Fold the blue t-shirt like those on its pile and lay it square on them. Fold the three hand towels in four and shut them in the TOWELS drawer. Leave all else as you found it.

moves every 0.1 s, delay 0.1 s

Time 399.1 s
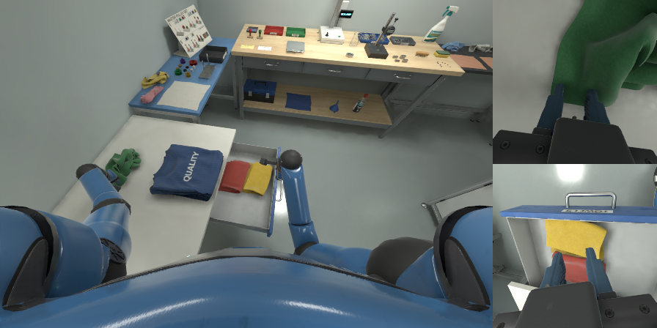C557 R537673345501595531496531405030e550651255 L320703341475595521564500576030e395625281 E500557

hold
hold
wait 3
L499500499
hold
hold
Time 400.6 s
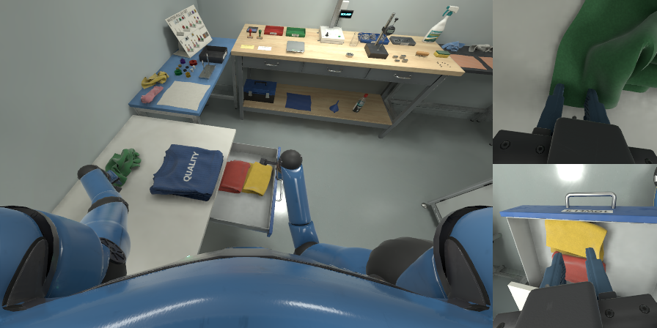C557 R537673345501595531496531405030e550651255 L320705341475595521564500577030e394624281 E500557

L499501500500500500490
L500502500500500500497
L500502500500500500490
L500502500500500500509
hold
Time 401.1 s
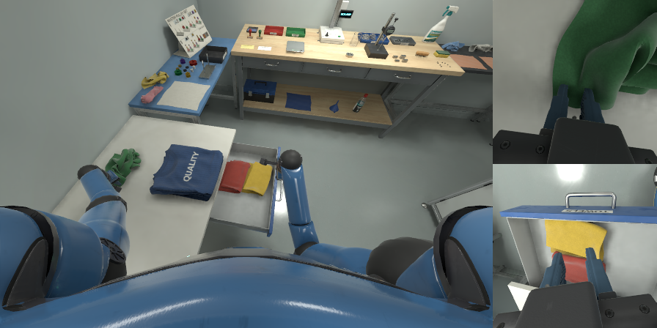C557 R537673345501595531496531405030e550651255 L319705342475594521564500576021e393623282 E500557

hold
hold
hold
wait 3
L500501499500500500497
L500502500
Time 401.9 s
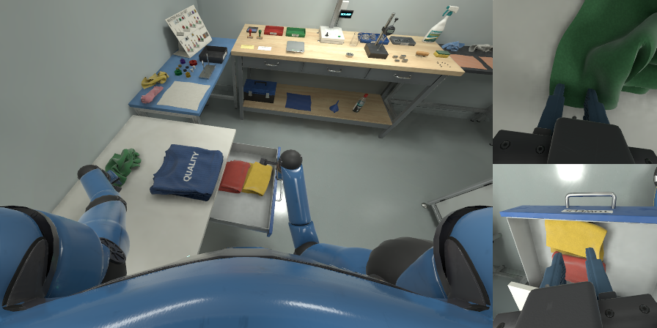C557 R537673345501595531496531405030e550651255 L319705342475594521564500577029e393623282 E500557

L500504500
L500504500500500500497
hold
L500504500500500499497
hold
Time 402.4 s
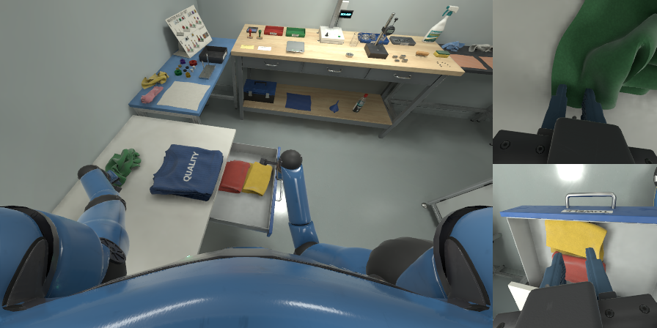C557 R537673345501595531496531405030e550651255 L319705342475594521564500576024e392622283 E500557

L500504499499500500497
hold
L501505500500500500497
hold
L501505499500500499497
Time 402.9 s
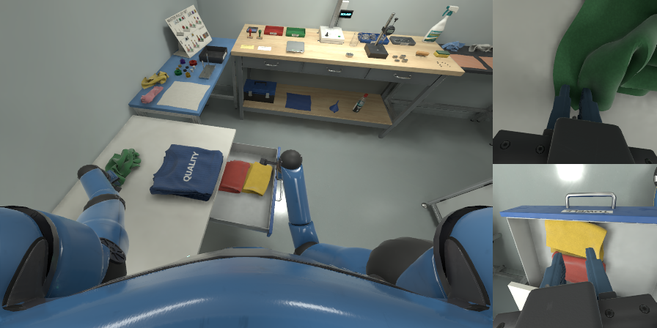C557 R537673345501595531496531405030e550651255 L319705342475594521564500576016e392622283 E500557

hold
L501505499499500500497
hold
L501505499500500499497
L501505499500500499500
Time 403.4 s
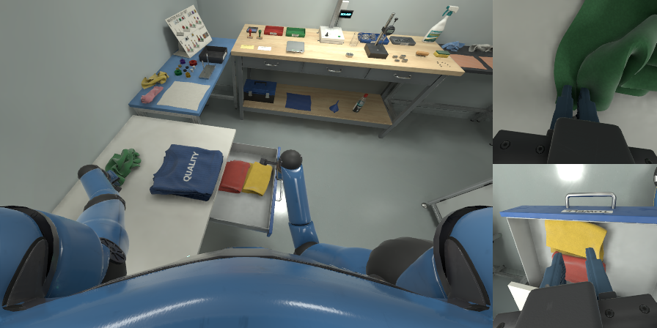C557 R537673345501595531496531405030e550651255 L319705342474594521564500576011e392622283 E500557

L500506499500500500497
hold
L501506499499500499500
L501505499
hold
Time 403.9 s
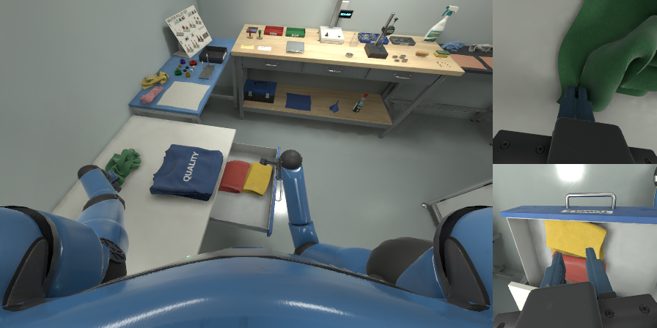C557 R537673345501595531496531405030e550651256 L318705342475594522564500576003e391621283 E500557

L501506499500500500508
hold
hold
L501506499499500499508
hold
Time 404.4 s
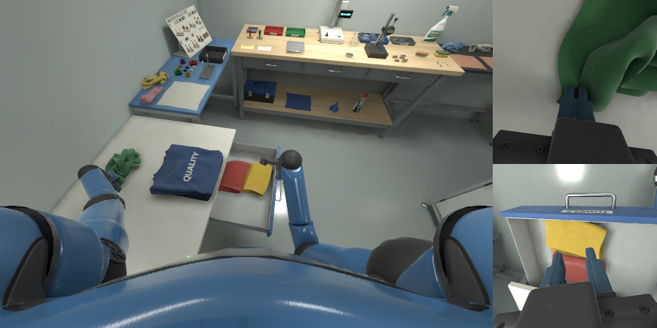C557 R537673345501595531496531405030e550651256 L318705342474594522564500576004e391622283 E500557

hold
hold
hold
L501506499500500499492
hold
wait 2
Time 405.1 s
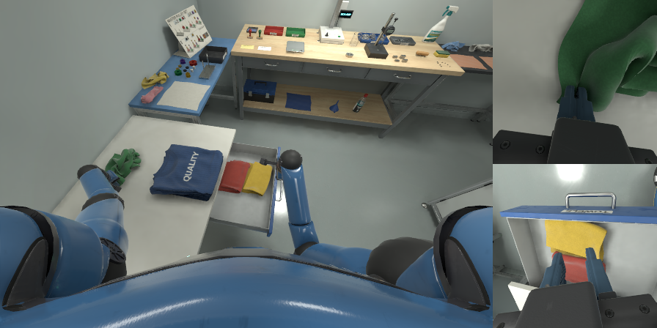C557 R537673345501595531496531405030e550651256 L318705342475594522564500576004e391621283 E500557

hold
hold
hold
L501501496
L501496493
L500491491
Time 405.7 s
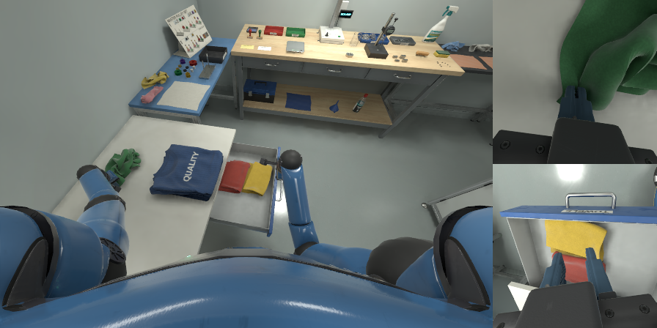C557 R537673345501595531496531405030e550651255 L319704341475595521564500576003e392622282 E500557

L499487491
R501499499 L500486490
L500487490
L500490489499501501500
L500493487
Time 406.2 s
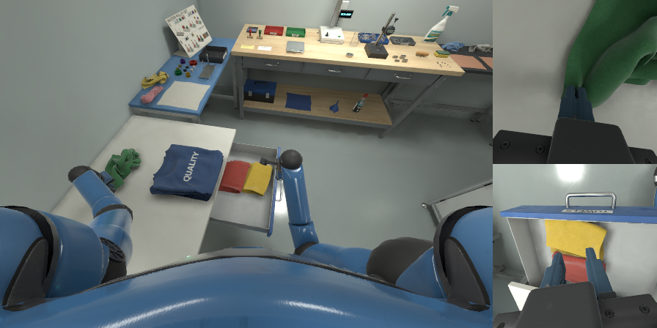C557 R537673345501595531496531405030e550651255 L319698336475595521565500576003e396629277 E500557

L500495485499502501500
L500496482498503501500
L501496480498503501500
L502496478498504501500
L501496475497504502500
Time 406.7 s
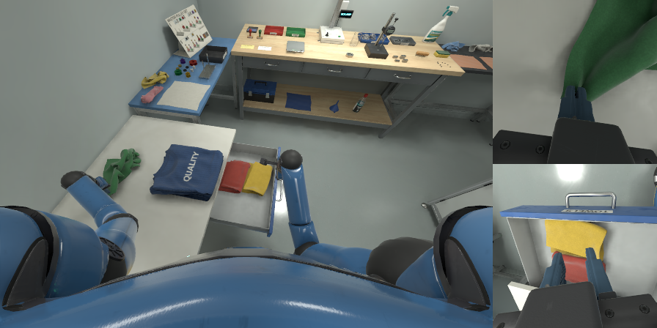C557 R537673345501595531496531405030e550651255 L320695326474595520568503573002e400634271 E500557

L501497473497505502500
L502498471497505502500
L503497469497505502500
L504497466496506503500
L504498465496506503500
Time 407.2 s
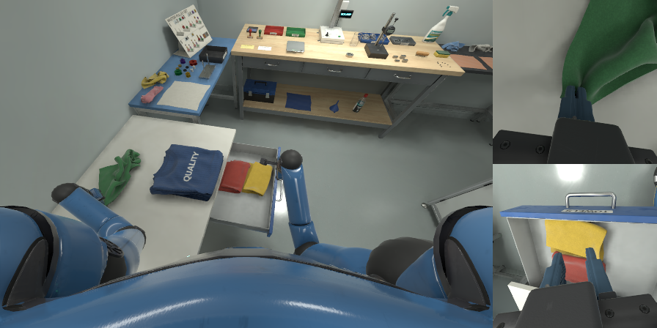C557 R537673345501595531496531405030e550651255 L321693311472595517574510566002e406640263 E500557

L504499464496506502500
L504499463497506502500
L505499462497506502500
L506500463497505501500
L507500463498505501500
